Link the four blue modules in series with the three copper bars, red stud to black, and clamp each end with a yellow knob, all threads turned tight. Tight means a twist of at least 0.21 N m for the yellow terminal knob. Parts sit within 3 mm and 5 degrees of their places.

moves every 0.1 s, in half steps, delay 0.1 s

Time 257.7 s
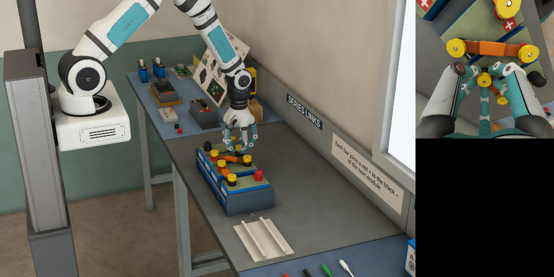C527 R519724682500600501459500591034t500475647i524492647m514520647r485520647l477493647e467577656

R499498498501394498500
R499498498501394498500
R499496498500394500500t500504500i497501500m498497500r502497500l504501500
R499498498500392500500t500505500i495502500m497495500r503496500l506502500
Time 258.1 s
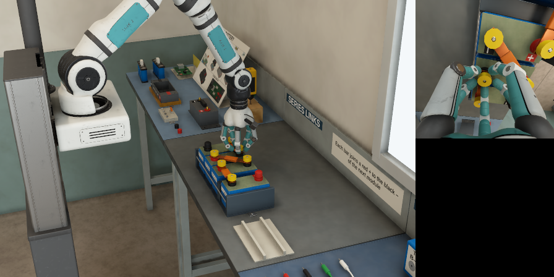C527 R519724682500600501406500535034t500475647i524492647m514520647r485520647l477493647e467577656

R499498498500412500500t500505500r503496500
R499498498501454498500t500505500i495502500m497495500r504496500l506502500
Rt500501500i495502500m499499499r504496500l501500499
R499498498500500500500t500499500i499500500r504496500
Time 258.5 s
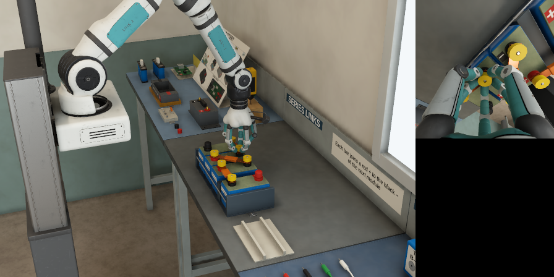C527 R519724683500600500401501485024t500480647i520494647m512517648r488516647l481493648e467577656

Rt500505497i493502496m495493496r504495496l509503495
Rt500511495i487504492m491488493r507490492l516506492
R499498498500520500500t500515492i481506488m488483489r511485488l521508488
R499498498500562500500t500514493
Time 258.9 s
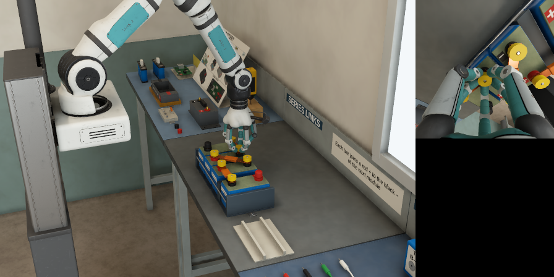C527 R519724683500600500401500487021t500481646i518495647m511516647r489515646l482493647e467577656

R499498498500594500500i482505490m488484489
R499496498500606500500m487484489l519507489
R497496497500606500500
R497496497500606500500
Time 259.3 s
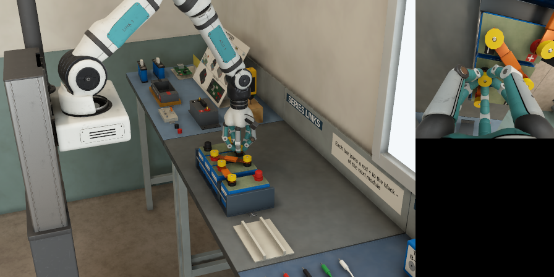C527 R519724683500600500415500552021t500482646i518495646m512515647r490515646l483494647e467578657

R497496497502608501500
R499496498502608501500
R499496498500608500500
R497496497500606500500
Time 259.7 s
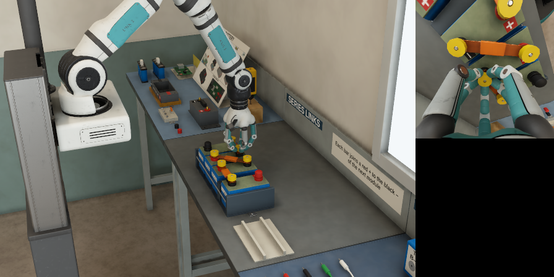C527 R519724682500600501477500597021t500482646i518495646m512515647r489515646l482493647e467577656

R497496497500606500500
R499496498502608501500
R499496498502608501500i483505490m486485488r511486490l520508488
R499496498500608500500
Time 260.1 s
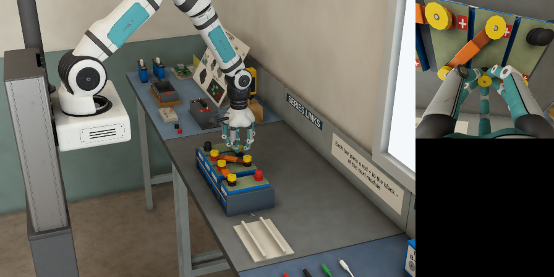C527 R519724682501600500554499584021t500482646i518495646m511515647r489515646l482493647e467577656

R499496498499608502500
R499496498502608501500
R499496498502606501500
R499496498500606500500
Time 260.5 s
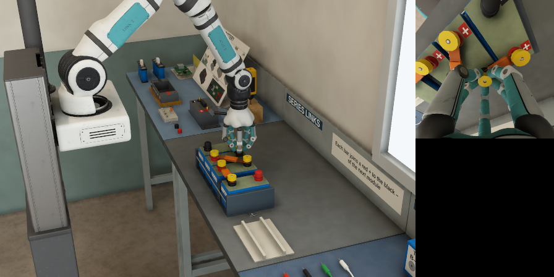C527 R519725682500600500598500520021t500482646i518495646m511516647r489515646l482494647e467578656

R499496498500608500500
R499496498500608500500
R499496498502606501500
R499496498500606500500
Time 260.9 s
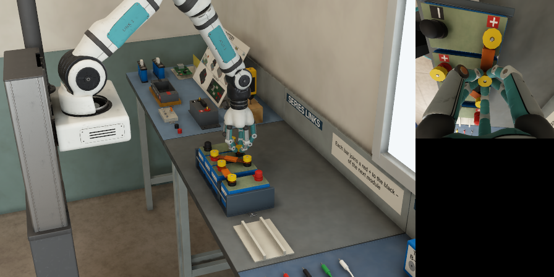C527 R519725682500600500583500444021t500482646i518495646m511516647r490515646l482494647e467578656

R499496498500608500500
R499496498500608500500m485484488r510486491l520509488
R499496498500608500500
R499496498500606500500
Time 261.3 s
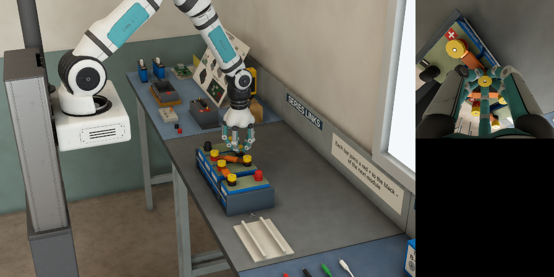C527 R519725682500600500518500402021t500482646i518495646m511516647r489515646l482494647e467578656

R499496498501606498500
R499496498501602498500t500509496i488503494m489488492r507490494l515506492
R499496498500584500500t500503499i496501499m497496498r502497499l504502498
R499496498502556501500t500499500i501500500m501500500r500501500l499500500
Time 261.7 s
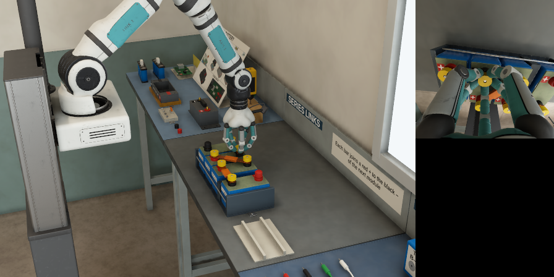C527 R519725683500600500446500416021t500482647i518495646m511516647r489515647l482494647e467578657

R499496498500508500500
R499498498500460500500t500499499m500501499r499500499
R499498498500422500500i500500499r499500499l500500499
R499498498500402500500t500497499i503498499m502503499r498503499l497499499
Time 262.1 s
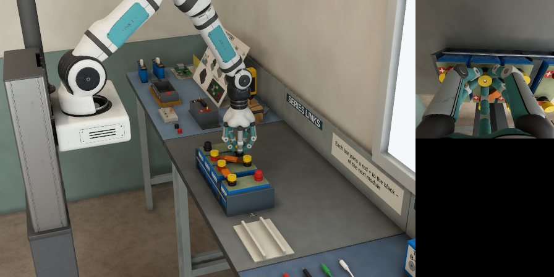C527 R519724683500600500450500413025t500480646i520495647m512517647r488516647l481493647e467578656

R499498498500394500500t500495500i504497499m503503500r497505500l494499499
R499498498501394498500t500495500i504497500r498505500l495499500
R499498498501394498500t500497500i502498500r499502500l497499500
R499498498500392500500
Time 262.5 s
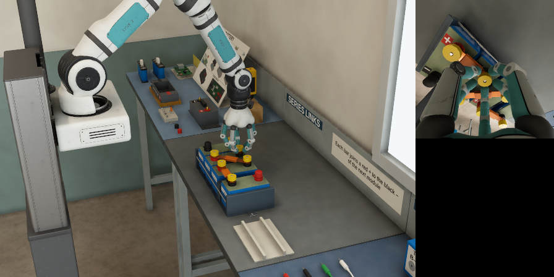C527 R519724683501600500526500403034t500475646i524493646m515520647r485521646l476492646e467577656

R499498498500392500500
R499498498500394500500t500501501i500500501
R499498498500394500500
R499498498500394500500l501500500
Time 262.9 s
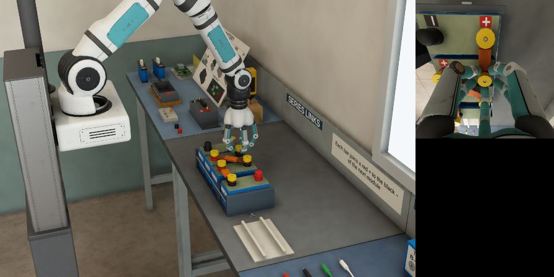C527 R519724683501600500587500451034t500475646i524492646m515520647r485521646l476492646e467577656

R499498496500394500500
R499498496500392500500
R499498498500392500500
R499498498500394500500
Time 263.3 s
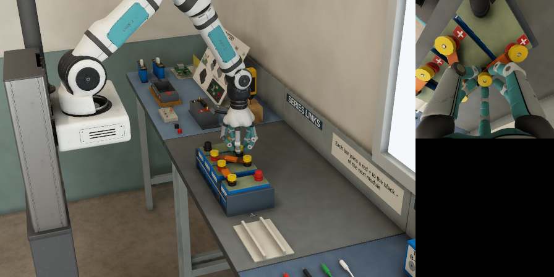C527 R519724682500600500596500528034t500475647i524492647m515520647r485521646l476492646e467577656

R499498498500394500500
R499498498500392500500
R499498498500392500500
R499498498501394498500
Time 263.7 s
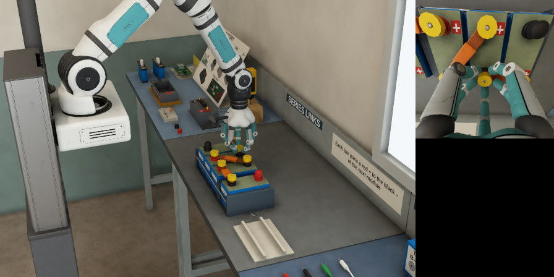C527 R519724682500600500547500588034t500475647i524492647m515520647r485521646l477492646e467578656

R499498498501394498500
R499498498500392500500
R499498498500392500500
R499498498500394500500
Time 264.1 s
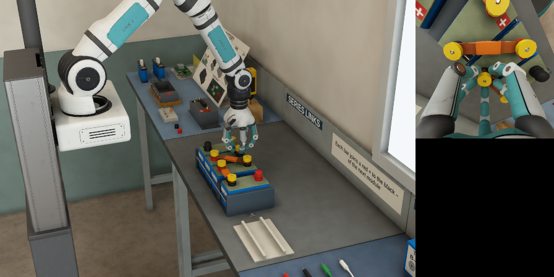C527 R519724682500600500470500595034t500475647i524492647m515520647r485521646l477492646e467577656

R499498498501394498500
R499498498501392498500
R499498498500392500500t500502500i498501500m499499500l501501500
R499498498500394500500t500506500i494502500m497496500r502496500l504502500
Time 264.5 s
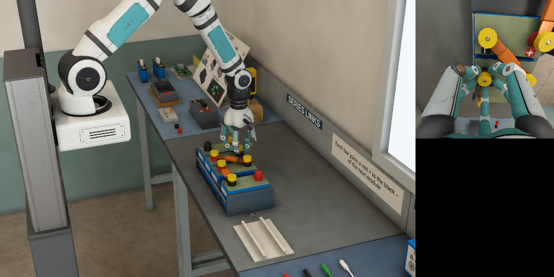C527 R519724682500600500411500545034t500476647i524492647m515520647r485521646l477492646e467577656

R499498498500396500500
R499498498501428498500t500506499i494502499m497496499r502496500l505502500
Rt500500499i494502499m496496500r503496500l505501500
R499498498500496500500i499500499m499499500l501500500
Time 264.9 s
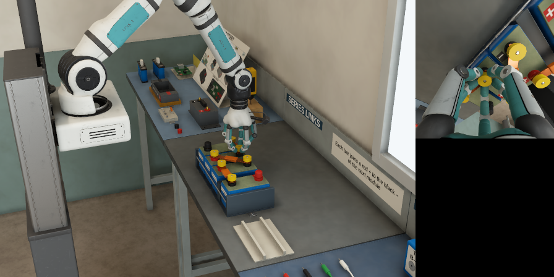C527 R519724682500600500401501486025t500480647i519494647m512517647r487517646l480494647e467577656

Rr503496500
Rt500505498i493502497m497495497r503496497l506503497
R499498498500502500500t500510496i486504493m492489493r507491494l513505493
R499498498500536500500t500511495i485505492m491488492r508490492l514505492
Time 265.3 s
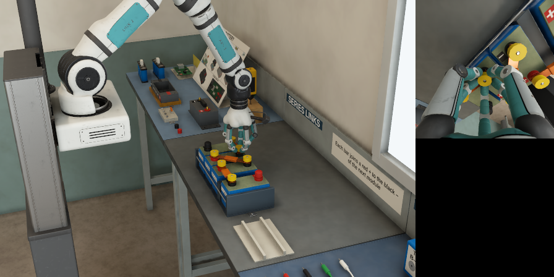C527 R519724682500600500401500485023t500480646i519494647m512516647r489515647l481493647e467577656

R499498498500578500500l514505493
R499496498500600500500i486505492
R499496498500606500500t500510495i484505491m490487491r508488492l515505492
R499496498502608501500t500512494i482506490m488486490r509486491l517506490
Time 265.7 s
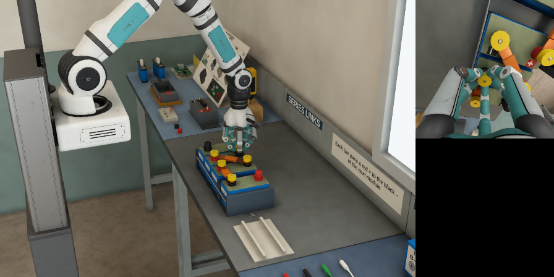C527 R519724682500600500409500541022t500481646i518495647m512515646r489515646l482494647e467578656

R499496498502608501500i481506489m488485489r510486490l518506489
R499496498500608500500l518507489
R499496498500606500500
R499496498500606500500
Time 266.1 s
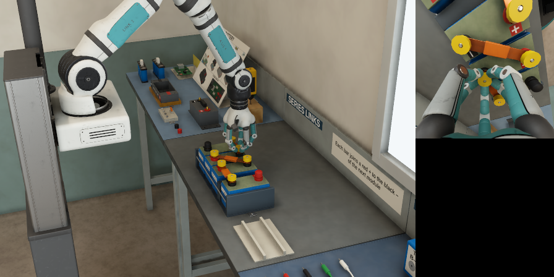C527 R519725682500600500466500594021t500482646i517495646m511515646r489515646l482494646e467578656

R499496498500608500500
R499496498500608500500
R499496498502608501500
R499496498502606501500
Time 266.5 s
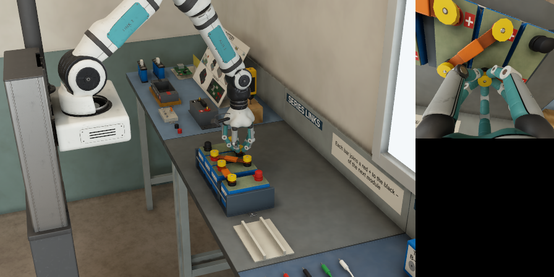C527 R519725682500600500543500590021t500482646i517495646m511515646r489515646l482494646e467578656

R499496498500606500500
R499496498500608500500
R499496498500608500500t500512494m487486490r510486491l517507490
R499496498502608501500
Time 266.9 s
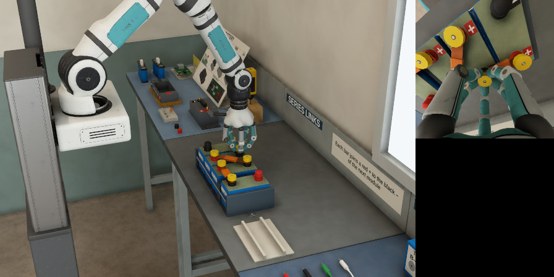C527 R519725682500600500595500532021t500482646i517495646m512515646r489515646l482494646e467578656

R499496498502606501500
R499496498500606500500
R499496498500606500500
R499496498500608500500
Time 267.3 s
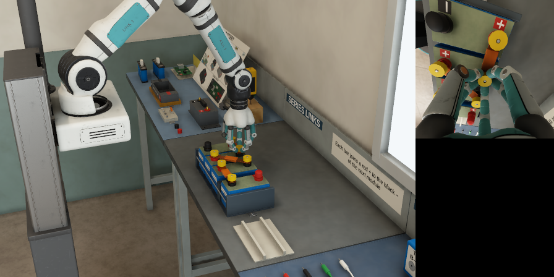C527 R519725683500600500589500455021t500482646i517495646m511516647r489515646l482494646e467578656

R499496496500608500500
R499496498500608500500
R499496498500608500500
R499496498500606500500m487485489l517508489
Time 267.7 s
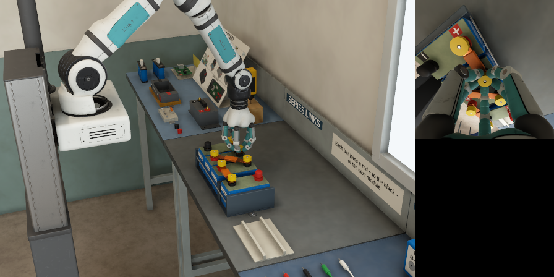C527 R519725683500600500530500405021t500482646i517495646m511516647r489515646l482494646e467578657

R497496497500606500500
R497496497500608500500
R497496497500596500500t500506497i490503495m493492495r505493496l509504495
R497496497500576500500t500501500i499500500m499500500r500499500l500500501
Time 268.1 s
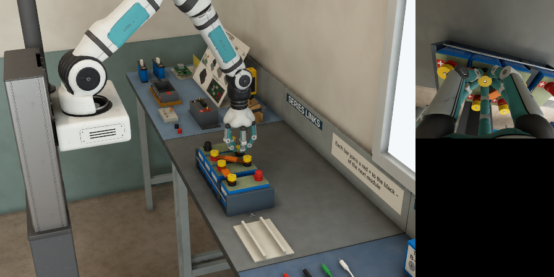C527 R519725683500600500453500411021t500482646i517495646m511516647r489515646l482494646e467578657

Rt500499500i501500500m500501500r499500500l499500500
R497496497500488500500m500501500r499501500
R499498498500442500500t500499499i500500499l499500499
R499498498500412500500i500500499m500501499r499501499
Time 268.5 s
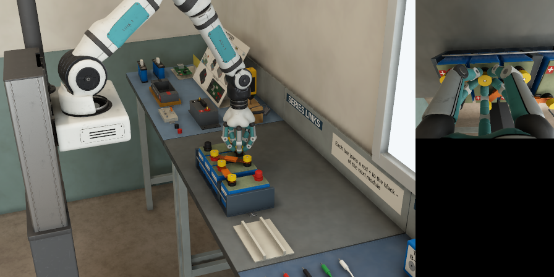C527 R519724682500600500443500418025t500480647i520495647m512518647r488516647l480493647e467577657

R499498498500398500500t500496499i503498499m503503499r498503499l496499499
R499498498502394501500t500496500r498504500
R499498498502392501500m502502500l497499500
R499498496501392498500i502499500r499501500
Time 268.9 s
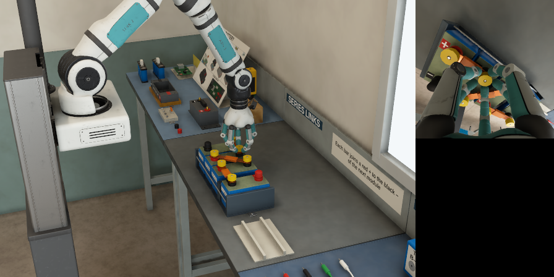C527 R519724683500600500514500401032t500476646i522494646m514520646r486519646l477493646e467578656

R499498498501394498500i501499500
R499498498500394500500
R499498498500394500500r500500501
R499498498500392500500
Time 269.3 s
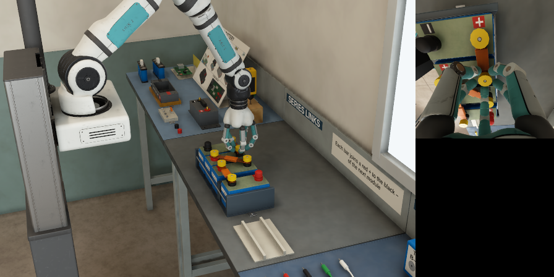C527 R519724682500600500581500441033t500476646i523493646m514520646r485519646l477492646e467577656

R499498498500392500500
R499498498500394500500
R499498498500394500500
R499498498500392500500
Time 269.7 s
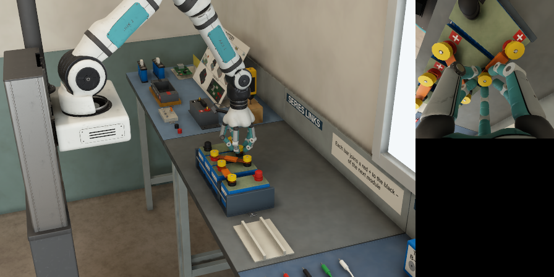C527 R519724682500600500599500516033t500476646i523493646m514520646r485520647l477492646e467577656

R499498498500392500500
R499498498500394500500
R501498498501394498500
R501498498501394498500
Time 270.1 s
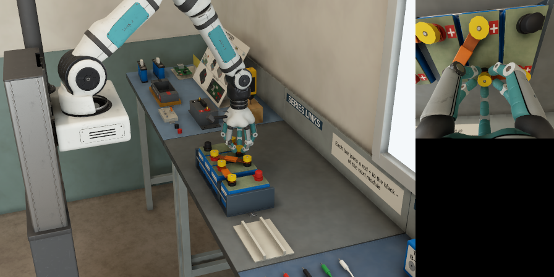C527 R519724682500600500558500582033t500476646i523493646m514520646r485520647l477492646e467577656

R499498498500392500500
R499498498500392500500
R499498498500394500500
R499498498500394500500
